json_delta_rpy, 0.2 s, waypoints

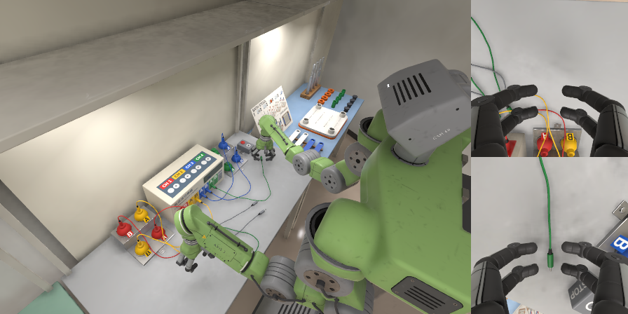R 554 -432 28, 0 0 -100, 81 59 0, 33, tips 18 -24 130, 18 25 131, -18 25 131, -18 -25 131. L 444 248 100, 0 0 -100, 0 100 0, 33, tips 18 25 131, 18 -25 130, -18 -25 130, -18 25 130. Base. Camera 122 502 977, 40 -61 -68, -82 -58 3

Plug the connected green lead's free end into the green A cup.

{"right": {"position": {"x": 0.5, "y": 0.4, "z": -15.4}, "grip": 0.22, "thumb": {"thumb_x": 0.0, "thumb_y": 3.0, "thumb_z": 0.0}, "index": {"index_x": 0.0, "index_y": -4.0, "index_z": 0.0}, "middle": {"middle_x": 0.0, "middle_y": -4.0, "middle_z": 0.0}, "ring": {"ring_x": 0.0, "ring_y": 4.0, "ring_z": 0.0}}, "left": {"position": {"x": 0.2, "y": -0.2, "z": -0.1}, "thumb": {"thumb_x": 0.0, "thumb_y": 0.0, "thumb_z": 0.1}, "index": {"index_x": 0.0, "index_y": -0.4, "index_z": 0.0}, "middle": {"middle_x": 0.0, "middle_y": -0.7, "middle_z": 0.0}, "ring": {"ring_x": 0.0, "ring_y": 0.8, "ring_z": -0.1}}}
